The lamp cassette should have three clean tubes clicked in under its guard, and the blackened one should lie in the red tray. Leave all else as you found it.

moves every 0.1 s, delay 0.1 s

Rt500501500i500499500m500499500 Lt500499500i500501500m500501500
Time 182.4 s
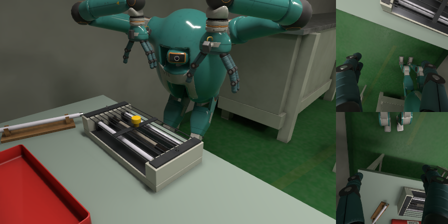C527 R471556493500600500586500449126t500425646i512574647m488574647e406511527 L536553418501600501413500550126t500575645i512426647m488426647e602507449

R498500500500503500500t500509500i500491500m500491500 L498500503500501500500t500491500i500509500m500509500
R494501500500507500500t500512500i500488500m500488500 L494501508500502500500t500488500i500512500m500512500
R489503500500512500500t500511499i500489499m500489499 L487502517500504500500t500489500i500511500m500511500
R484504500500517500500t500508499i500490499m500490499 L479503527500506500500t500492500i500511500m500511500
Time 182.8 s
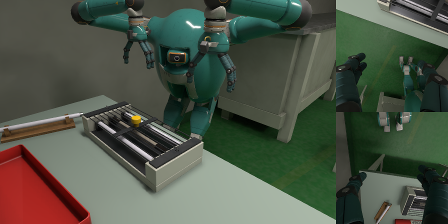C527 R469556493500600500582500443111t500435646i512563647m488563647e406511528 L534554420501600501414500551112t500565646i512436647m488436647e602507449

R479504500500519500500t500506500i500489500m500489500 L472503535500506500500t500493500i500511500m500511500
R476505500500519500500t500506500i500488500m500488500 L469504541500506500500t500494500i500511500m500511500
R471507500500520500500t500506500i500488500m500488500 L467504544500507500500t500494500i500511500m500511500
R467508500500520500500t500507500i500488500m500488500 L467504544500507500500t500494500i500511500m500511500e473494493
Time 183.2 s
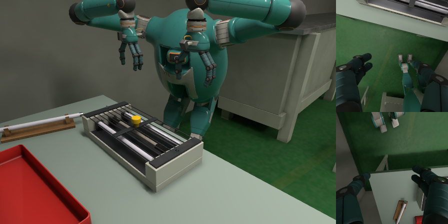C527 R460558492500600500563500423090t500443646i512550647m488550647e401512534 L522555436501600500419501559090t500556646i512449647m488449647e596507447

R466508501500520500500t500508500i500488500m500488500 L467505543501506500500t500493500i500511500m500511500
R465508501500520500500t500509500i500488500m500488500 L467505543501506500500t500492500i500511500m500511500
R465508500500519500500t500509500i500488500m500488500 L467504543500506501500t500491500i500512500m500512500
R465508499500520501500t500509500i500488500m500488500 L467504544500507501500t500491500i500512500m500512500
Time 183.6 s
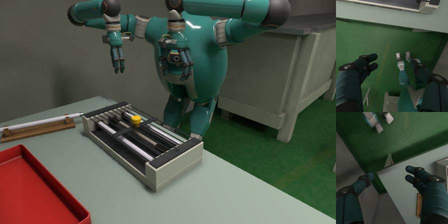C527 R445562492500600500538500407066t500453646i512536647m488536647e395514545 L508557454501600500425501567069t500548646i512462647m488462647e583505443

R465507500500520501500t500509500i500488500m500488500e492499521 L467504544500506500500t500491500i500505500m500505500e455495499
R465507500500519500500t500511500i500495500m500495500 L466505543501506500500t500490500i500505500m500505500e453495502
R468507500500519500500t500512500i500495500m500495500 L467505543501506500500t500489500e452496505
R471507500500520500500t500512500i500496500m500496500 L467505543500507501500t500496499i500506499m500506499
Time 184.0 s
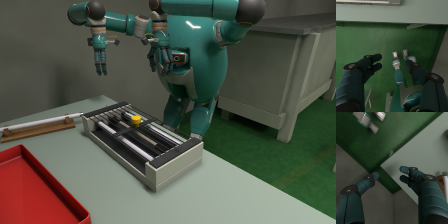C527 R430565492500600500509500400043t500465646i512525647m488525647e391514554 L493559473501600500432500573049t500536646i512471647m488471647e563503443

R475505500500520501500t500506500i500499500m500499500 L469504540500507501500t500483495i500515496m500515496
R478505500500520501500t500510497i500490498m500490498 L472504537500506500500t500495499i500503499m500503499
R484504500500517500500t500504500i500499500m500499500 L478503528500505500500t500485496i500508498m500508498
R488503500500513500500t500511497i500492498m500492498 L485502519500505501500t500504502i500492502m500492502
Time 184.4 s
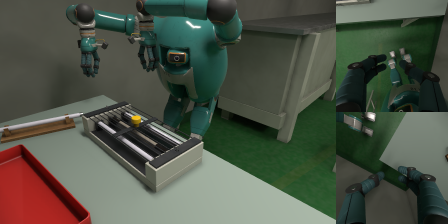C527 R420567492500600500480500402025t500476644i512519646m488519646e389515559 L480561489501600500439501580028t500525644i512480645m488480645e543502447

R493501500500508500500t500521492i500485494m500485494 L492501510
Rt500499501i500503501m500503501
L500500500501500500500
hold
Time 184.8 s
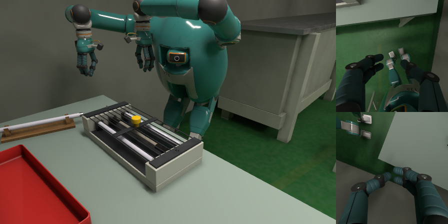C527 R417568492500600500470500405010t500486643i512513645m488513645e389515561 L477561493500600500442500582037t500528645i512473647m488473647e537503449

hold
B503501501
B510504503
B520508505
